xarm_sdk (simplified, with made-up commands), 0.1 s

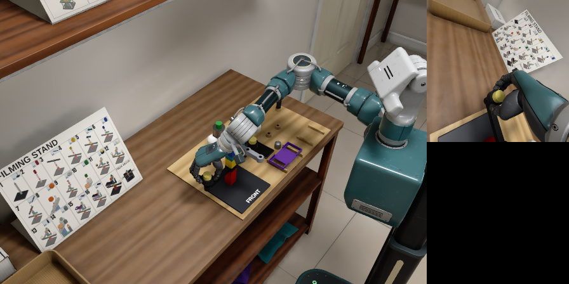R 526 134 142, 0 0 -100, 82 57 0, 32, tips 15 23 124, 24 70 125, 7 71 125, -10 43 56, -22 41 51. Base. Camera 53 933 1179, 36 -63 -69, -87 -50 1
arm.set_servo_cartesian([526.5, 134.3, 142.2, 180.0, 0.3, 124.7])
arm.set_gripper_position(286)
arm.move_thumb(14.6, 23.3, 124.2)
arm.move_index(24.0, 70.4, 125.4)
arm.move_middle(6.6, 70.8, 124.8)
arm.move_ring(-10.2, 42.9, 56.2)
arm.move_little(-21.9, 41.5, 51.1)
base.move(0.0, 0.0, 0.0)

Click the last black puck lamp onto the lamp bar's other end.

arm.set_servo_cartesian([527.5, 133.4, 138.9, 180.0, 0.3, 124.7])
arm.set_gripper_position(152)
arm.move_thumb(17.6, 52.3, 115.2)
arm.move_index(21.9, 55.1, 121.4)
arm.move_middle(6.2, 57.7, 119.8)
arm.move_ring(-10.3, 43.1, 56.1)
arm.move_little(-21.5, 41.5, 51.1)
